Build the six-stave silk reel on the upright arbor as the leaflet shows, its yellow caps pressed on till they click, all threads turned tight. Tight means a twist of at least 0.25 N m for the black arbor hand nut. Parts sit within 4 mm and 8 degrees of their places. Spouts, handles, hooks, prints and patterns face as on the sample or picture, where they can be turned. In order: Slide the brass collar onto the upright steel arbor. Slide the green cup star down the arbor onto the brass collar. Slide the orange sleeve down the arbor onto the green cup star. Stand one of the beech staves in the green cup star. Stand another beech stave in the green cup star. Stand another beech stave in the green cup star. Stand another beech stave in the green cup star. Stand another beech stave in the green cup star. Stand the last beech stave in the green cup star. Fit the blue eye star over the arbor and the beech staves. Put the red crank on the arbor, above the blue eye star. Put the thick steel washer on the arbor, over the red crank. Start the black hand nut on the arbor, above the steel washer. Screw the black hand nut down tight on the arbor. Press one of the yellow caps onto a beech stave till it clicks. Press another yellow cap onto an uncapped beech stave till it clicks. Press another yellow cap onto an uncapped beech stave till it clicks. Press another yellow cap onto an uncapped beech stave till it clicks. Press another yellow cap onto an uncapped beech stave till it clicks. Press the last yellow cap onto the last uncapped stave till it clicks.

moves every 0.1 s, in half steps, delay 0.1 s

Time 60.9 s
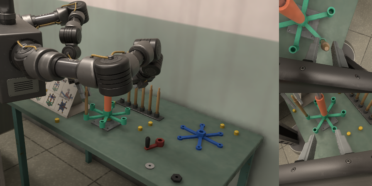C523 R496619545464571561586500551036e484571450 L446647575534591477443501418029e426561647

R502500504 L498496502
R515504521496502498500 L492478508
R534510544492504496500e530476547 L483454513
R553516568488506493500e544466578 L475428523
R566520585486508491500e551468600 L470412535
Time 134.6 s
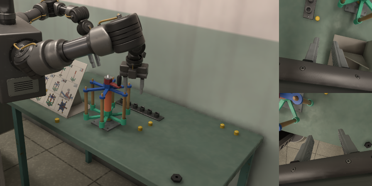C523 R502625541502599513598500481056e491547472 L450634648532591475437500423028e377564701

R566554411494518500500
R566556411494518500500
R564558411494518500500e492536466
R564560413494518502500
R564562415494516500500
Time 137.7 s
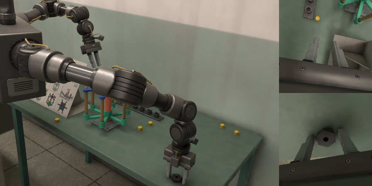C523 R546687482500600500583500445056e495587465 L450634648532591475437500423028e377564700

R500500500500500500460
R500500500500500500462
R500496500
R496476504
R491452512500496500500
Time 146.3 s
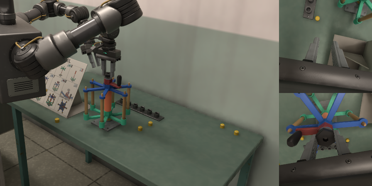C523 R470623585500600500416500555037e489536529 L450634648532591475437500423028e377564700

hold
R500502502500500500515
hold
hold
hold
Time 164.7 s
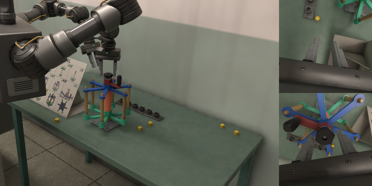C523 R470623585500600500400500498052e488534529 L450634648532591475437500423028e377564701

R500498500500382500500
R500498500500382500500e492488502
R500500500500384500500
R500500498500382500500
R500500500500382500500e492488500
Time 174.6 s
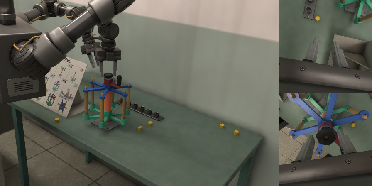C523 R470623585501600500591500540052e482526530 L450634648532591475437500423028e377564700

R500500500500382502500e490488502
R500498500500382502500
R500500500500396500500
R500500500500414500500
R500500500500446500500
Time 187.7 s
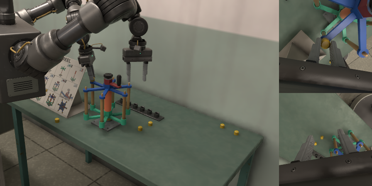C523 R503607534503600492402501479054e482526483 L450635602522598498492500400021e415543656

hold
hold
hold
L500506500
L500496500
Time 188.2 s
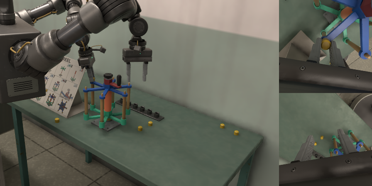C523 R503608534502600492402501479054e482526483 L450637602522598499492500400020e416545656

L500494500
hold
hold
L498496500500500500522
hold
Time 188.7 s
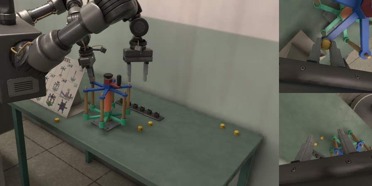C523 R503608535502600491402500479054e482526483 L450636602521598498492500400020e416545656

hold
hold
L500498500
hold
L498496500
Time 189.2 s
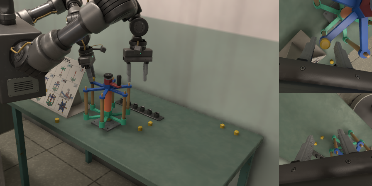C523 R503608534502600492402500479054e482526483 L450636602521598498492500400042e416544656

L488480497500498502500
L474462495500494502500
L441472479500484508500
L410500464499476512500e506478464
L396538457501470516500
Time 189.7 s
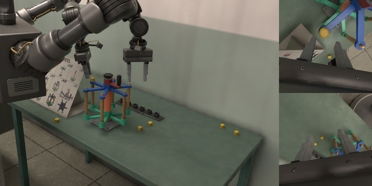C523 R503608535502600491402500479054e482526483 L442631600518598499499499400042e414540655

L400560457499470514500
L410578460499472514500
L418588464497476512500
L425596469497478512500
L429602471498480510500
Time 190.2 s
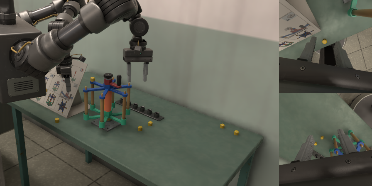C523 R503608534502600491402500479054e482526483 L420647590507600502522500402042e422547643

L437602473498482510500e539594446
L447600478498484508500
L463586484498488506500
L478566491
L490538498
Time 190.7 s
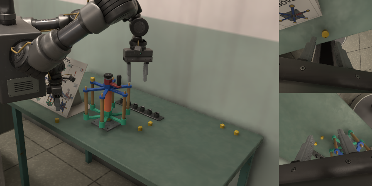C523 R503608534502600492402500479054e482526483 L407670585500600500535500406042e431570632

hold
hold
hold
L502518500
L502538500e502552508
L502550500e501576516
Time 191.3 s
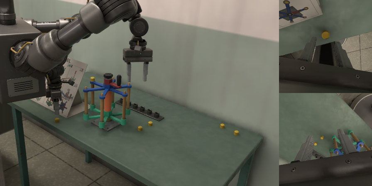C523 R503608534502600492402500479054e482526483 L407675584500600500535500406042e432575630

L500548500
L500540500
L500532500
L500518500
hold
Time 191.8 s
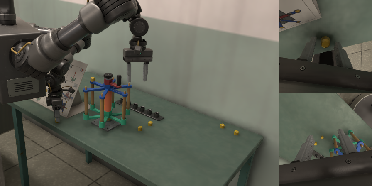C523 R503608535502600491402500479054e482526483 L407685584500600500535500406042e432589632

hold
hold
L500498500500500500460
L500498500500500500460
L500500500500500500460
hold
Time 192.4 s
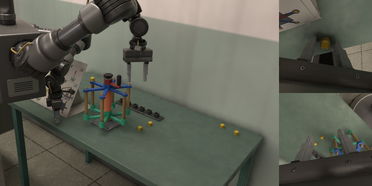C523 R503608534502600492402500479054e482526483 L407686584500600500535500406035e432590632

L498500500500500500472
hold
L500486500
L502464500
L506436500
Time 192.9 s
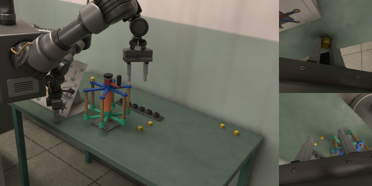C523 R503608534502600491402500479054e482526483 L407685584500600500535500406020e432590632

L510412498
L520398495
L530392493
L543398490
L555400488
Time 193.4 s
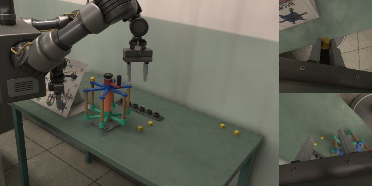C523 R503608534502600491402500479054e482526483 L411665584500600500535500406020e431570634

L565406485
L573412483e478426509
L577418481e474418497
L579422482e473416485
L579422482e473426479
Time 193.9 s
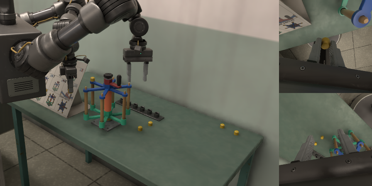C523 R503608535502600491402500479054e482526483 L428641580500600500535500406020e425550636

L579426482
L569448485
L555478488
L532502493
hold
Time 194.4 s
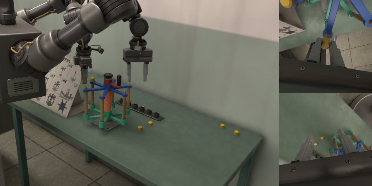C523 R503608534502600491402500479054e482526483 L444628576500600500534500406020e422539631

hold
hold
hold
L500500500
L500506500
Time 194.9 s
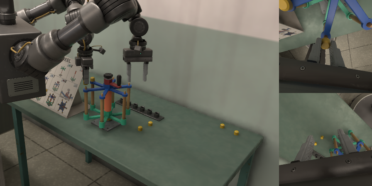C523 R503608535502600491402500479054e482526483 L445629576500600500535500406020e422540630

L500516498
L498524498
L498528498
L500528500
L500530502
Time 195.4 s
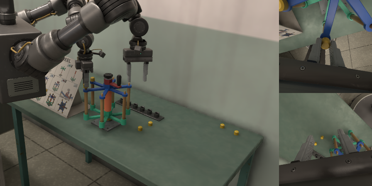C523 R503608534502600492402500479054e482526483 L445634576500600500535500406020e423542629

L500530500498498500500
L498534500
L500538500
hold
hold
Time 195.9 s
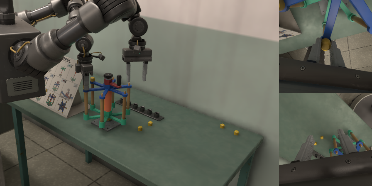C523 R503608534503600492402501479054e482526483 L445637576501600500536500407020e425545630

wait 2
L500516502
L500508502
L500502500
L500496500
hold
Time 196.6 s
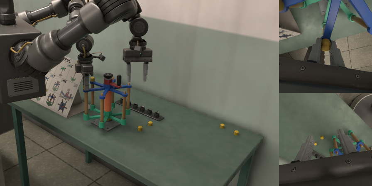C523 R503608534502600492402500479054e482526483 L445637576500600500535500406020e425546630

hold
L498496500500500500518
hold
hold
hold
hold
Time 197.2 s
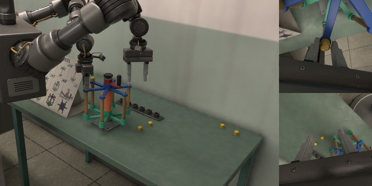C523 R504608534502600491402500479054e482526483 L445637576500600500535500406034e425545630

hold
L500496502
L500476502
L498452506502504498500
L489428520502510494500
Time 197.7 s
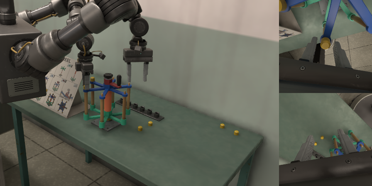C523 R504608534502600491402500479054e482526483 L445634576500600500535500406038e424544630

L478414535502518490500e452428534
L472406549503524486500
L470404553505526486500
L470408553505526486500
L472416547503526486500
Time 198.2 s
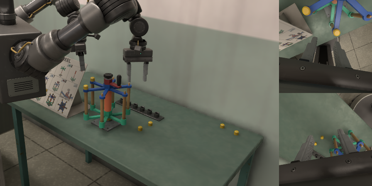C523 R503608535502600491402500479054e482526483 L440613585510599502519500402038e413528639

L478448537500520490500
L485480527500514492500
L491502516
hold
hold
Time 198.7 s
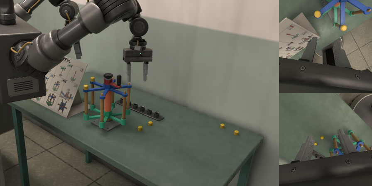C523 R503608535502600491402500479054e482526483 L436604593518598501506499400038e402521649

hold
hold
B500500502
B500500508
L500500500500502500500 B500500517
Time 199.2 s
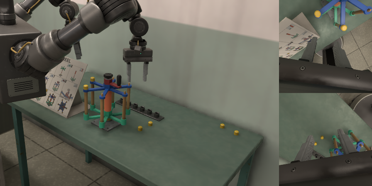C523 R503608535502600492402500479054e482526483 L436604593518598501506500400038e402521649

B500500527
R500500504 L498500504500500500500 B500500536
B500500545
B500500553
B499500559
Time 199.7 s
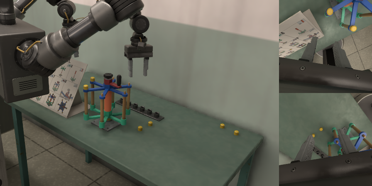C523 R505608553503600492406500467054e488526496 L430604602517598503518500402038e392521653

R498498502 B499500565
R498498501 L498498500 B499500572
B500500577
B500500581
B499500583
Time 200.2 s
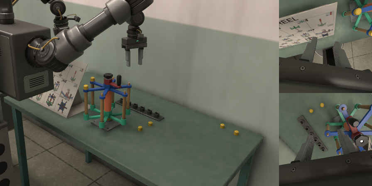C523 R500608589505600493417500445054e498526529 L415604618516598507542500409038e367521657

B499500586
B499500586
R498500499500498500500 B499500588
B499500586
B499500584
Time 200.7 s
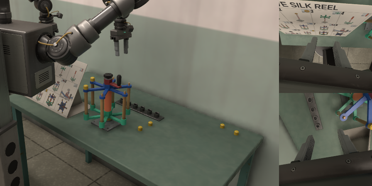C523 R482608630507600495438500422054e498526572 L393604632513598512567500426038e335521655

B499500580
B499501575
R500498497 B500501570
B500501565
B499501557
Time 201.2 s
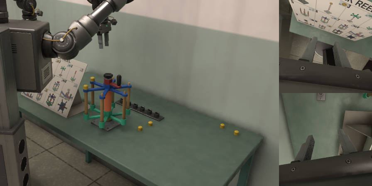C523 R456608660508600497462500408054e487526610 L370604638509598515585500447038e307521644

R502500499 B499501549
R503500496500502500500 B499501543
B499501534
L502500499 B499501524
R502500499 B500501515
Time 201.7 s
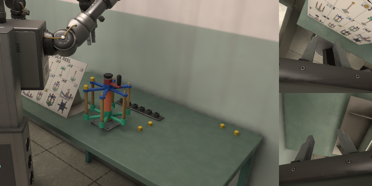C523 R438608674509600498476500403054e475526631 L356604638507598516592500461038e292521634

R504500498 L504500500 B499501506
L503500501 B494501500
B485501499
B474501503
B463500508
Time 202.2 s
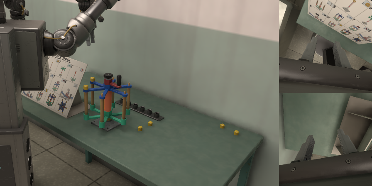C523 R439608671509600497476500403054e475526630 L357604636507599516592500461038e292521630

B454500512
B446499512
B440499511
B435498510
B431498508
